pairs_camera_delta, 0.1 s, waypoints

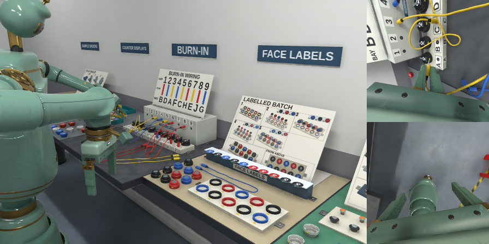R -218 157 806, 0 96 28, -20 27 -94, 110. L -345 -45 1696, 56 56 61, -70 72 -1, 11. Base. Camera 528, -1 -96 -28

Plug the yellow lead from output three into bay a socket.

R: position x=+0 y=+0 z=+0 rotation rx=+0.1 ry=+0.0 rz=-0.1 | L: position x=+13 y=-3 z=+11 rotation rx=+23.2 ry=+20.9 rz=+24.7 grip=-11 | base forward=+0 left=+0 turn_left=+0.0
